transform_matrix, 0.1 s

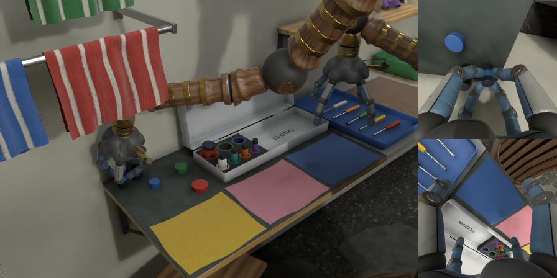R 402 -64 950, 0 0 -100, 0 100 0, 195, tips 0 -110 179, 109 0 179, 0 109 179, -109 0 179. L 711 568 831, 29 5 -96, -78 58 -21, 29, tips 0 25 178, 24 0 179, 0 -23 179, -24 0 179. Base. Camera -261 929 1541, 70 -50 -52, -60 -80 -5
right matrix: -1.000 0.000 -0.002 0.402 0.000 1.000 -0.001 -0.064 0.002 -0.001 -1.000 0.950; gripper: 0.195; thumb: 0.000 -0.110 0.179; index: 0.109 0.000 0.179; middle: 0.000 0.109 0.179; ring: -0.109 0.000 0.179
left matrix: -0.547 -0.785 0.290 0.711 -0.811 0.583 0.048 0.568 -0.207 -0.209 -0.956 0.831; gripper: 0.029; thumb: 0.000 0.025 0.178; index: 0.024 0.000 0.179; middle: 0.000 -0.023 0.179; ring: -0.024 0.000 0.179
base: 0.000 0.000 0.000

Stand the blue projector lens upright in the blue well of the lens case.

right matrix: -1.000 0.000 -0.001 0.402 0.000 1.000 0.000 -0.064 0.001 0.000 -1.000 0.950
left matrix: -0.547 -0.785 0.290 0.711 -0.811 0.583 0.048 0.568 -0.207 -0.208 -0.956 0.831; gripper: 0.012; thumb: 0.000 0.012 0.172; index: 0.005 0.000 0.169; middle: 0.000 -0.007 0.170; ring: -0.005 0.000 0.169
